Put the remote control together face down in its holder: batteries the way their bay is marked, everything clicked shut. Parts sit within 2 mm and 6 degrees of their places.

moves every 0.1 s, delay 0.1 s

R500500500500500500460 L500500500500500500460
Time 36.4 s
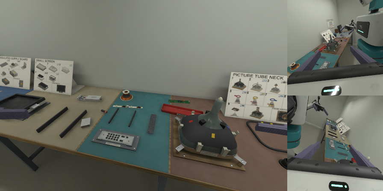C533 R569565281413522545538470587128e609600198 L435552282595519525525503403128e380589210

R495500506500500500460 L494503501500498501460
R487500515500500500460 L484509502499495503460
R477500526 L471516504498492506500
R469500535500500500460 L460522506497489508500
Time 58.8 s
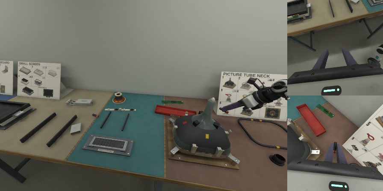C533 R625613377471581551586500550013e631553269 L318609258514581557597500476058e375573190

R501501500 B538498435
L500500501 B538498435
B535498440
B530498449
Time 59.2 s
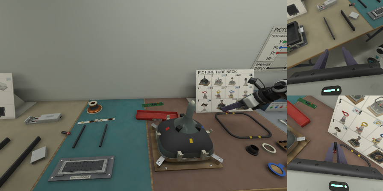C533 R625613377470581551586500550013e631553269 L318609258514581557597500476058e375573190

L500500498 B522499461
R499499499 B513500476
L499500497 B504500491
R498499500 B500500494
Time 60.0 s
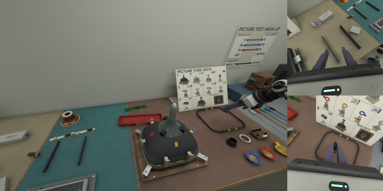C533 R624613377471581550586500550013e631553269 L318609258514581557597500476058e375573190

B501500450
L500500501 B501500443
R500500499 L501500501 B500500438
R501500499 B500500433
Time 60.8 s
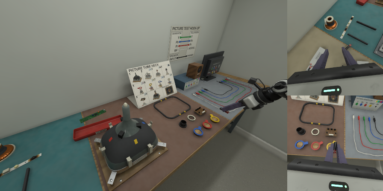C533 R625613377471581551586500550013e629553273 L318609258514581557597500476058e376573186

L500500500 B500500422
B500500422
B500500424
B501500427
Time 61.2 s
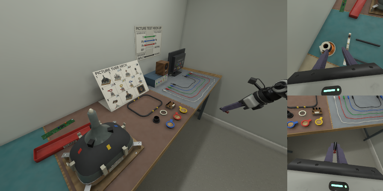C533 R625613377470581551586500550013e631553269 L318609258514581557597500476058e375573190

B501500432
B500500437
B500500443
B500500450
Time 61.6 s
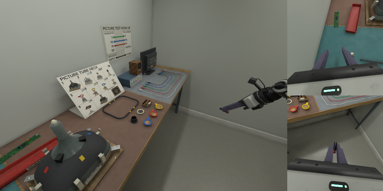C533 R625613377470581551586500551013e631553269 L318609258514581557597500476058e375573190

R499500501 L499500499 B500500458
B500500466
B500500475
R499500500 L500500499 B500500484
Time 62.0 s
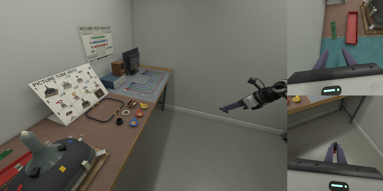C533 R625613377470581551586500551013e630553270 L318609258514581557597500476058e375573189

R498500501 L500500498 B500500493
hold
hold
hold
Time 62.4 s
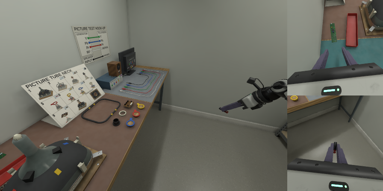C533 R624613377471581550586500551013e631553269 L318609258514581557597500476058e375573190

hold
R491499495500496500500 L503504512
R481499489500492500500 L507508525
R471499482500488500500 L510512537
R463498477500485500500 L513515546
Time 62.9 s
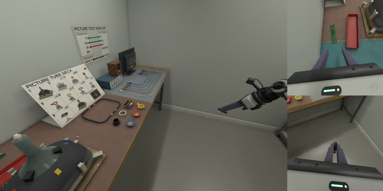C533 R620613375468581549583500555013e632553268 L320610263514581557597500476058e375574191

R460498475500483500500 L514516550
R459498475499483501500 L513516549
R459498475499483501500 L510513541
R461498475500483501500 L507509530e498502518
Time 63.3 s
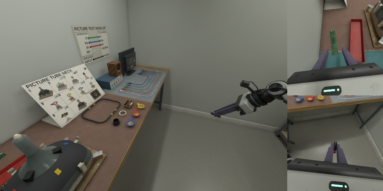C533 R601612363456581538565500576013e635552262 L326618286514581557597500476058e373572200

R469498480500487501500 L504504516
R479498486500491500500
R489499493500495500500
hold
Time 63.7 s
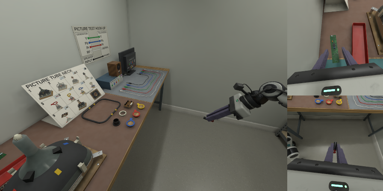C533 R589611355450581530551499586013e635552261 L328620292514581557597500476058e373573203

hold
hold
R500500500 L500508506
L500517513
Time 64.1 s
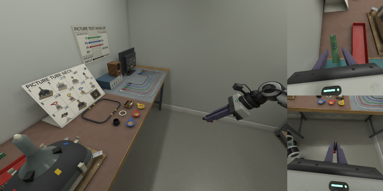C533 R588611355449581530550500587013e635552261 L328620293514581557597500476058e373574204

L500525519
L500528522
L502525519500500500500
L502519514
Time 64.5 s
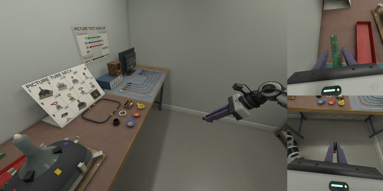C533 R588611355450581530550500587013e635552261 L328631301515581557597500475058e374578213

L501512507
L500507501
hold
hold
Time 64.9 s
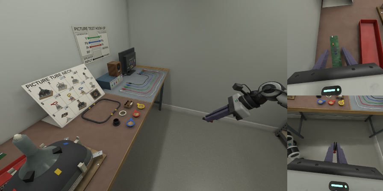C533 R588611355449581530550500587013e635552261 L329636304515581557597500475058e375579215

L500503499499500500477
hold
hold
hold
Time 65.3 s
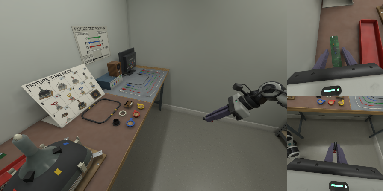C533 R588611355449581530550500587013e635552261 L329636304515581557597500476055e375579216

hold
hold
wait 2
L500494499
L500484498
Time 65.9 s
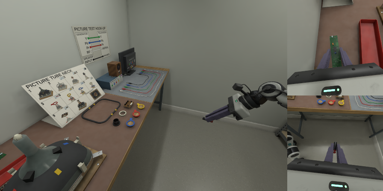C533 R588611355449581530550500587013e635552261 L329636304515581557597500476038e375579215

L502470496500499500500
L505463492500497500500e495490479
L512463490500494500500
L518467489500492499500
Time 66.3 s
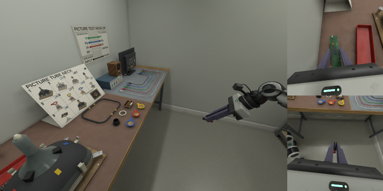C533 R588611355449581530550500587013e635552261 L330622301512581557598500480038e373574205

L518476490500493499500
L515486493500495499500
L508494496500497499500
hold
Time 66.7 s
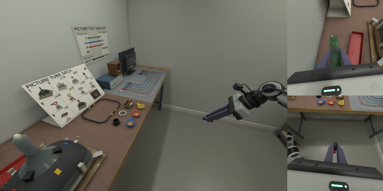C533 R588611355449581530550500587013e635552261 L337613297506581558599500490038e374574197

hold
hold
B499500500
L500500500 B495500498
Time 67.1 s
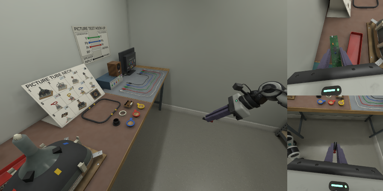C533 R588611355449581530550500587013e635552261 L337613297506581558599499490038e374574197

B489500496
B482500493
B477500491
B472500489
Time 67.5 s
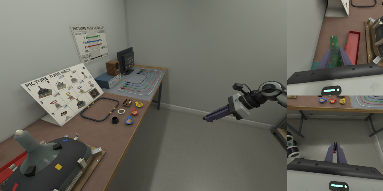C533 R588611355449581530550500587013e635552261 L337613297506581558599499490038e374574197

B466501487
B461501485
B456501484
B452500482
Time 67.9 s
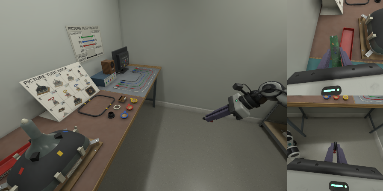C533 R588611355449581530550500587013e635552264 L337613297506581558599499490038e373574199

B448501480
R501499499 B444501478
L500500500 B441501477
B438501476
